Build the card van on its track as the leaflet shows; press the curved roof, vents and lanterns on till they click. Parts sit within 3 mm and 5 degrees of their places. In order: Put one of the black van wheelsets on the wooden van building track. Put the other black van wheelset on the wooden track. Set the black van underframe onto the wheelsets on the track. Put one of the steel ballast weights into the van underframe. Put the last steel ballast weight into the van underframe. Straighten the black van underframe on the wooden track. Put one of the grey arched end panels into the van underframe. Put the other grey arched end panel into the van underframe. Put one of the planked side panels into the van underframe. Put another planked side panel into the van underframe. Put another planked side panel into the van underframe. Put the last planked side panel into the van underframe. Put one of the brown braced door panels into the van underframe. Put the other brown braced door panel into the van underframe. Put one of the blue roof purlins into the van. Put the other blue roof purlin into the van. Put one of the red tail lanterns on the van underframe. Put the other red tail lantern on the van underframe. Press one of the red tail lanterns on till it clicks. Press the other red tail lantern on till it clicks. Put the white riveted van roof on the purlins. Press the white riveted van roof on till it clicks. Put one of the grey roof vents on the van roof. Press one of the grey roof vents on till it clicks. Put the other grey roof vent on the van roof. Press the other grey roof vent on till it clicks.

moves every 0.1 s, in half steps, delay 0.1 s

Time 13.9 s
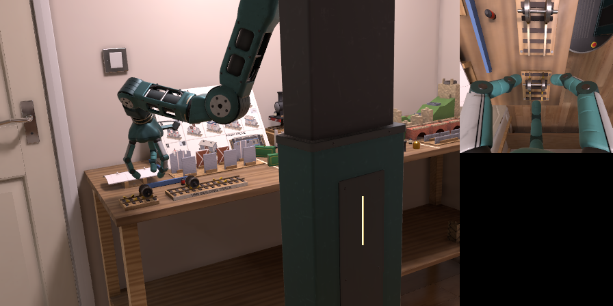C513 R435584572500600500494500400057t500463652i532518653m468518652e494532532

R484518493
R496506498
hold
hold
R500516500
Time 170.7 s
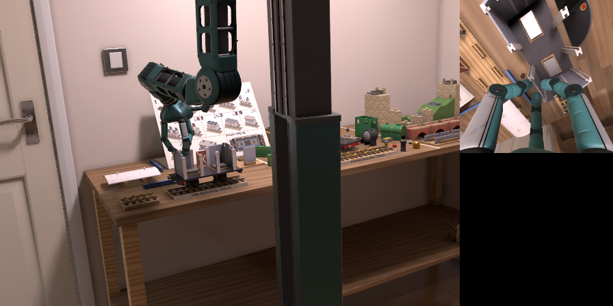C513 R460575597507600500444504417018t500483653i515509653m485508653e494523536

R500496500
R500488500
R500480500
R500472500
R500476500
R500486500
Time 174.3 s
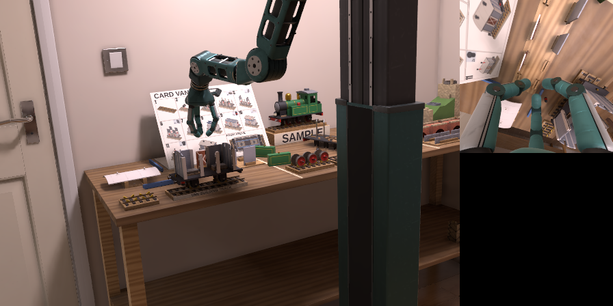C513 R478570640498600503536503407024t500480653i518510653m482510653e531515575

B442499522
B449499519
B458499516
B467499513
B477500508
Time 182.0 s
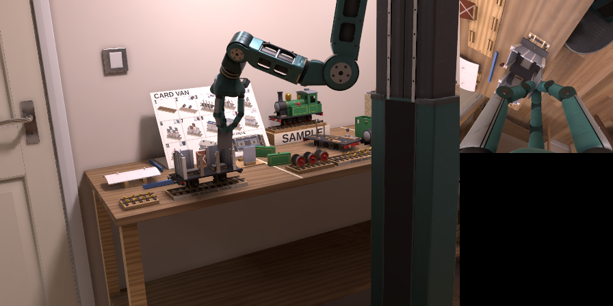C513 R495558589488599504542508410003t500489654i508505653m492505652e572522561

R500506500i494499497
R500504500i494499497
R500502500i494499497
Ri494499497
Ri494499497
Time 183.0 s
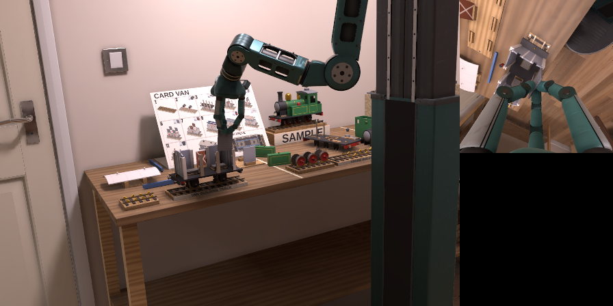C513 R495560589487599505541510410003t500489654i508505653m492505652e573522561

R502504500i494499497
R500508500i494499497
R500508500i494499497
Ri494499497
R500502500i494499497
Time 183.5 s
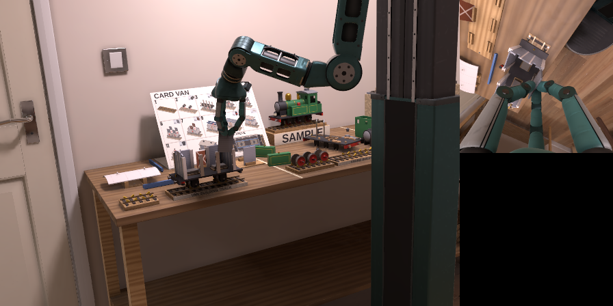C513 R495561589487599505541510409003t500489654i508505653m492505652e573522561

Ri494499497
Ri494499497
R498500500500500498500i494499498
R492504496506498488500i494499498
R486510494510498478500i494499497
R486518494510500478500i494499497
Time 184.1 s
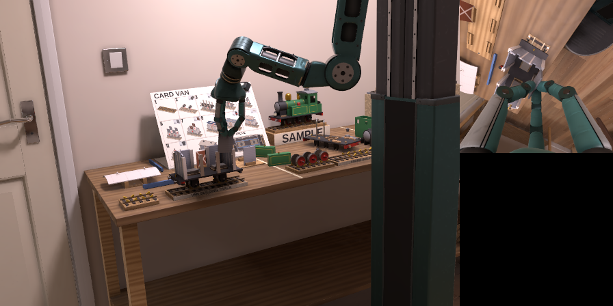C513 R494562589492599508542510410003t500489654i508505653m492505652e568521561

R492524496506500486500i494499497
R498532498i494499497
R502538500i494499497
R502540500i494499497
R500536500i494499497
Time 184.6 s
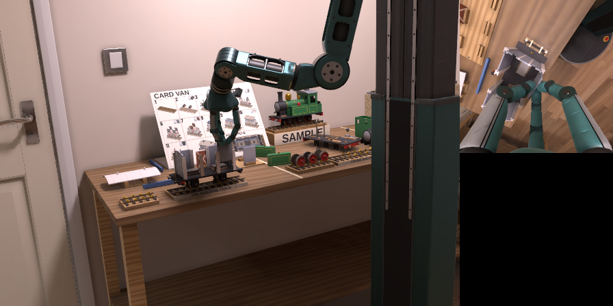C513 R493570588501599511543510410003t500489654i508505653m492505652e566521561

R500528500i494499498
R500520500i494499498
R500510500i494499497
Ri494499497
Ri494499497
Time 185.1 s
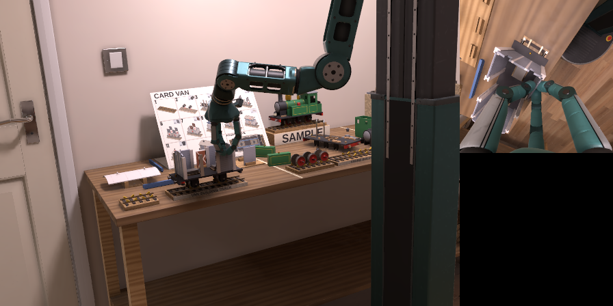C513 R493575588501599511543510410003t500489654i508505653m492505652e566521561

R500500500i494499497
Rt500506497i496499498m502498499
Rt500502499i499500499m501499499
Rt500499500i501500500m499500500
Rt500499500i501501500m499501500
Rt500498500i502501500m498501500
Rt500498500i502501500m497502500
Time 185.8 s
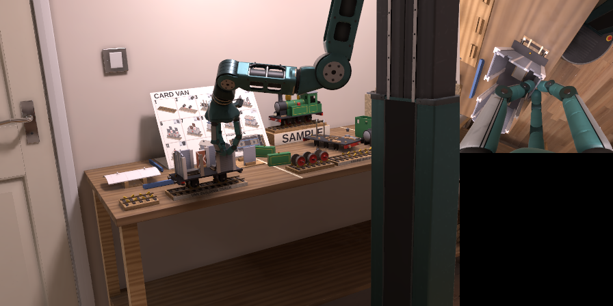C513 R493575588501599511543510410007t500487654i509505653m491505652e566521561

Rt500494499i505503500m494503500
Ri505503500m494503500
Rt500497499m497502500
Rt500500499i502501500
hold
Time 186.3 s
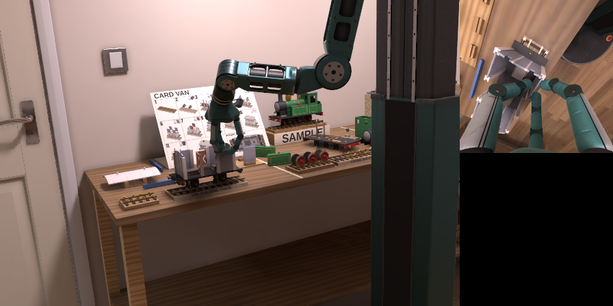C513 R493575588501599511543510410018t500483653i515508653m485509652e566521561

hold
R500498500
R500492500
R500484500
R500476500
R500472498
R500480498
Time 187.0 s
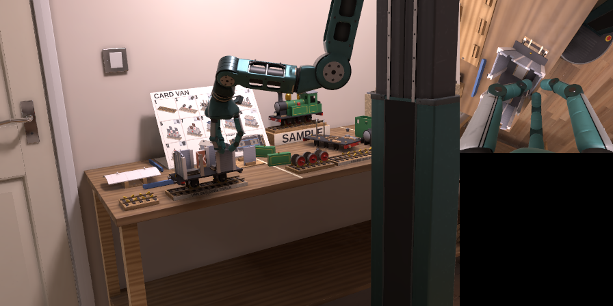C513 R493571588501599511543510410018t500483653i515508653m485509652e566521561

hold
hold
hold
R504482516t500497500i503502500m497502500
R511464538498502500500
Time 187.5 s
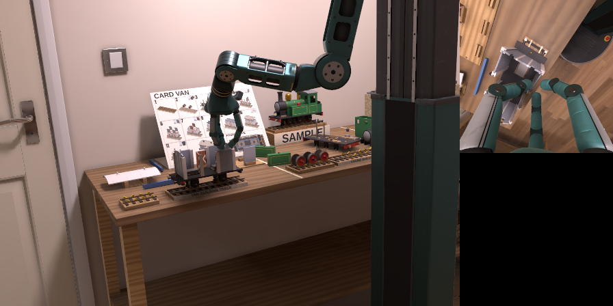C513 R493568589501599511543510410019t500482653i515509653m485509652e566521561

R523466580
R534478615496504502500
R542494635494504502500
R543510641494502502500
R540528637496500500500
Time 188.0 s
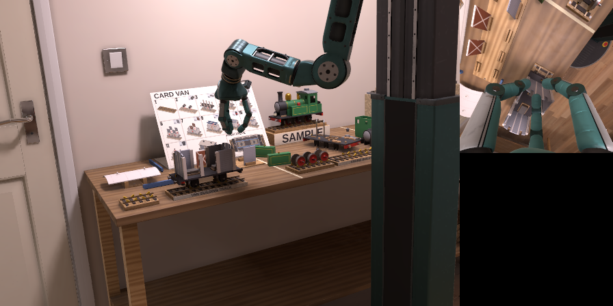C513 R502564618500600506541506409024t500480653i518510653m482510652e567521568

R538542633498498500500
R536556629498496502500
R534562621496494502500
R528562592
R517554556500496500500
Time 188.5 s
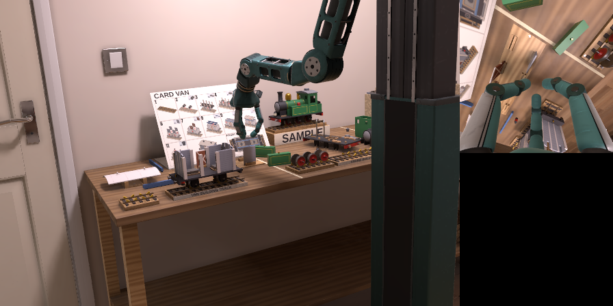C513 R511578649499600502544502410024t500480653i518510653m482510652e563517582

R506534522
R500512504
hold
hold
hold
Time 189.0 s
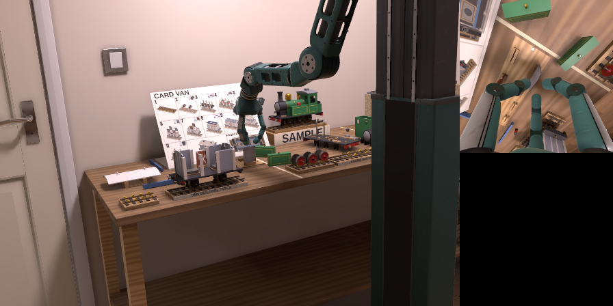C513 R512583652499600503545503411024t500480653i518510653m482510652e562517584

hold
R498516502t500505500i495497500m504498500
R498530500498502502500
R498530500t500505500m504498500
R498520500t500505500i495497500m504498500
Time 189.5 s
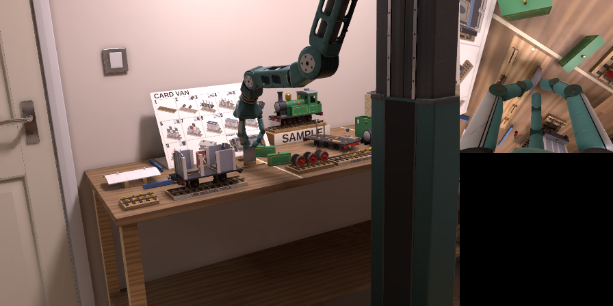C513 R512587652498600502544502410015t500484653i513508653m485508652e562516585

R500510500t500505500i495497500m504498500
Rt500505500i495497500m504498500
Rt500505500i495497500m504497500
Rt500500499i499500499m505497500
Rt500500499m505497500
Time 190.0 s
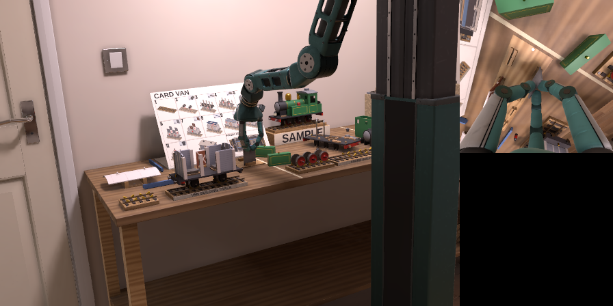C513 R512588652498600502544502410006t500489654i509505654m490506653e562516586

Rm506497499
Rt500504498i496497498m503499498
Rt500506498i494496498m503498497
hold
Ri496497498m503498498
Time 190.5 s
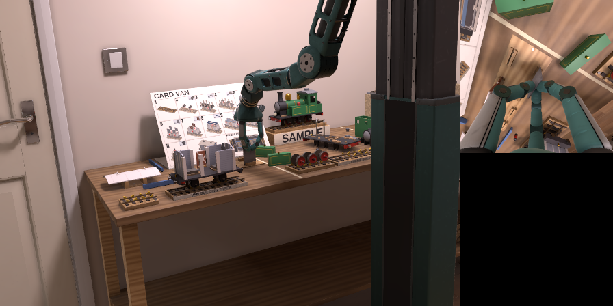C513 R512589652498600502544502410003t500488653i508504652m492505652e562516586

R500496500
R500480500
R496460496
R474442474500498500500
R449430447498496500500
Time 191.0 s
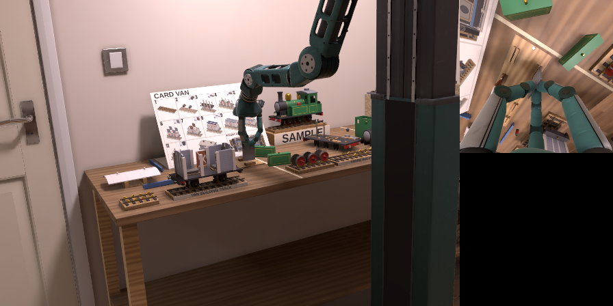C513 R510581650498600502544503410003t500488653i507504652m492504652e562517584

R431426425496496500500
R420428413496496500500
R420434403496496500500
R424438397496496502500
R430446389
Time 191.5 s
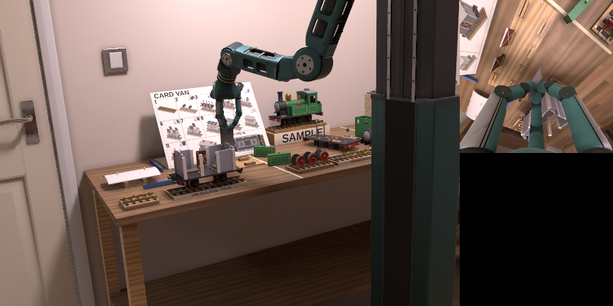C513 R490563627497600499548501412003t500488653i507504652m492504652e555516577

R436454383498500504500
R442464377496502506500
R448474371496502506500
R456484367498504508500
R466494369498504508500
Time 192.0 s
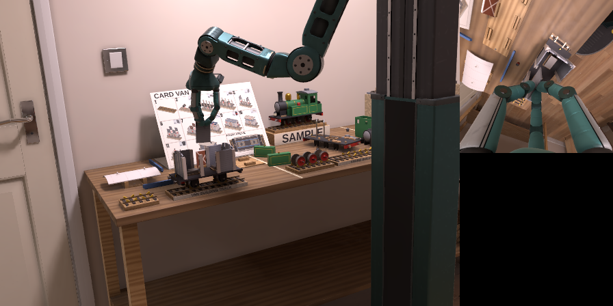C513 R475554594492600498546502411003t500488653i507504652m492504652e550516567

R476508396496504508500
R485518430
R493516466
R498508490
hold
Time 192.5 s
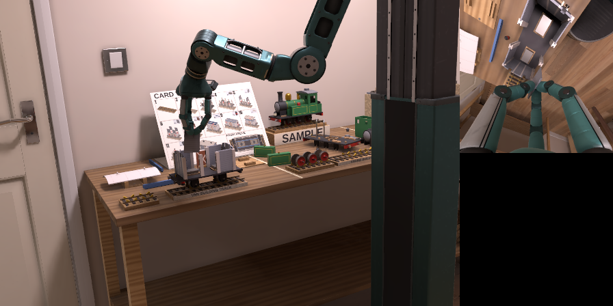C513 R472557577488599497544503410003t500488653i507504652m492504652e550516561

hold
R498504498504502500500
R498506496510504500500
R498504498
hold
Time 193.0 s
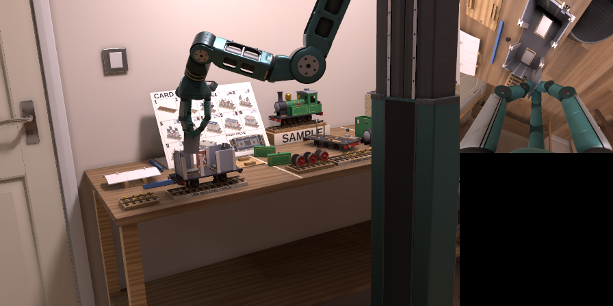C513 R471558577489599501543506410003t500488653i507504652m492504652e550516560

hold
hold
R500504500
R500506498
R500508498
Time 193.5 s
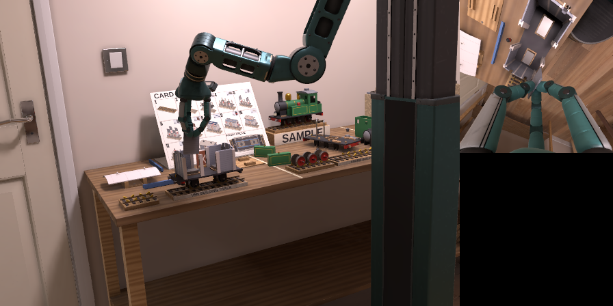C513 R471558577488599501543506410003t500488653i507504652m492504652e550516560

R500508500
hold
hold
hold
R504500502
R506502504498500500500
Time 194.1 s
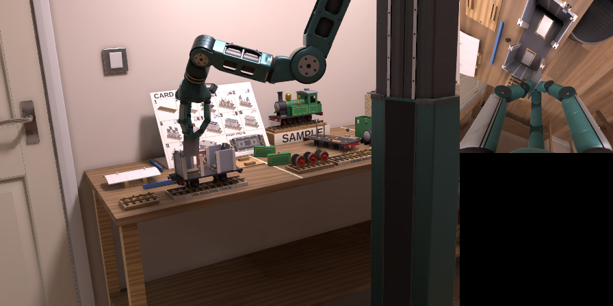C513 R471559578489599501543506410003t500488653i507504652m492504652e550516560

R506504502
R504506500
R502506500
R500508500
hold
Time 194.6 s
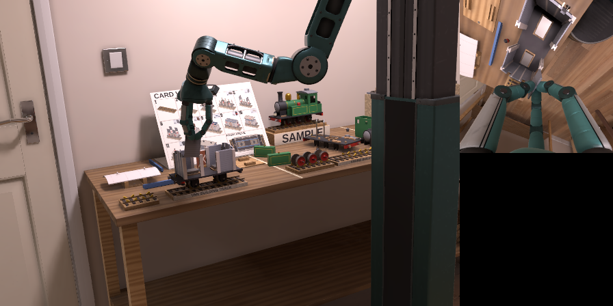C513 R472561578489599500543505410003t500488653i507504652m492504652e551517560

hold
R500500500
hold
R498502500502500498500
R492504496508500486500
R484508490514500474500
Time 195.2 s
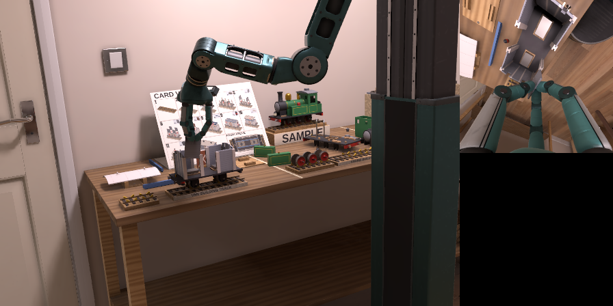C513 R472561578490599502543506410003t500488653i507504652m492504652e549516560

R484518492512500476500
R490526496506500486500
R498534498502500494500
R500536500
R502536500
